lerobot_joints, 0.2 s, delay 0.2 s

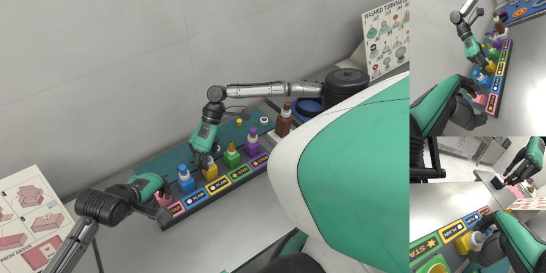R joints 82 24 -89 72 117 -71 -78, 482 -6 122, 0 0 -100, -46 89 0, 42, tips 15 18 125, 24 75 125, 6 75 126, -10 40 66, -21 39 60. L joints 103 88 -102 138 84 -51 5, 372 196 215, 0 0 -100, -70 71 0, 40, tips 14 -20 124, 24 -74 125, 6 -75 126, -10 -40 66, -21 -39 60. Torso joints 285. Base. Camera 45 194 776, 61 -27 -74, -50 -86 -10
{"right_j1.pos": 82.4, "right_j2.pos": 24.4, "right_j3.pos": -89.3, "right_j4.pos": 72.2, "right_j5.pos": 117.0, "right_j6.pos": -71.4, "right_j7.pos": -77.8, "right_grip.pos": 44, "right_thumb_x.pos": 15.4, "right_thumb_y.pos": 18.0, "right_thumb_z.pos": 124.5, "right_index_x.pos": 23.6, "right_index_y.pos": 74.8, "right_index_z.pos": 125.2, "right_middle_x.pos": 5.9, "right_middle_y.pos": 75.5, "right_middle_z.pos": 125.8, "right_ring_x.pos": -9.6, "right_ring_y.pos": 39.8, "right_ring_z.pos": 65.9, "right_little_x.pos": -21.4, "right_little_y.pos": 38.9, "right_little_z.pos": 59.5, "left_j1.pos": 103.3, "left_j2.pos": 88.0, "left_j3.pos": -101.7, "left_j4.pos": 137.6, "left_j5.pos": 84.5, "left_j6.pos": -50.7, "left_j7.pos": 5.4, "left_grip.pos": 41, "left_thumb_x.pos": 14.4, "left_thumb_y.pos": -19.7, "left_thumb_z.pos": 124.3, "left_index_x.pos": 23.9, "left_index_y.pos": -74.1, "left_index_z.pos": 125.2, "left_middle_x.pos": 5.8, "left_middle_y.pos": -74.8, "left_middle_z.pos": 125.8, "left_ring_x.pos": -9.7, "left_ring_y.pos": -40.3, "left_ring_z.pos": 66.2, "left_little_x.pos": -21.5, "left_little_y.pos": -38.8, "left_little_z.pos": 59.6, "t1.pos": 284.7, "forward.pos": 0.0, "left.pos": 0.0, "turn_left.pos": 0.0}

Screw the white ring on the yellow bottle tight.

{"right_j1.pos": 85.0, "right_j2.pos": 3.3, "right_j3.pos": -93.2, "right_j4.pos": 43.6, "right_j5.pos": 116.8, "right_j6.pos": -101.0, "right_j7.pos": -122.8, "right_grip.pos": 42, "right_thumb_x.pos": 15.4, "right_thumb_y.pos": 20.0, "right_thumb_z.pos": 124.5, "right_index_x.pos": 23.6, "right_index_y.pos": 73.3, "right_index_z.pos": 125.2, "right_middle_x.pos": 5.9, "right_middle_y.pos": 73.0, "right_middle_z.pos": 125.3, "right_ring_x.pos": -9.6, "right_ring_y.pos": 39.9, "right_ring_z.pos": 66.0, "right_little_x.pos": -21.2, "right_little_y.pos": 38.9, "right_little_z.pos": 59.6, "left_j1.pos": 103.2, "left_j2.pos": 87.8, "left_j3.pos": -101.8, "left_j4.pos": 137.6, "left_j5.pos": 84.3, "left_j6.pos": -50.7, "left_j7.pos": 5.6, "left_grip.pos": 41, "left_thumb_x.pos": 14.5, "left_thumb_y.pos": -19.7, "left_thumb_z.pos": 124.3, "left_index_x.pos": 23.9, "left_index_y.pos": -74.3, "left_index_z.pos": 125.1, "left_middle_x.pos": 5.8, "left_middle_y.pos": -75.0, "left_middle_z.pos": 125.7, "left_ring_x.pos": -9.8, "left_ring_y.pos": -40.4, "left_ring_z.pos": 66.3, "left_little_x.pos": -20.9, "left_little_y.pos": -38.9, "left_little_z.pos": 59.2, "t1.pos": 285.1, "forward.pos": -0.1, "left.pos": 0.0, "turn_left.pos": 0.0}
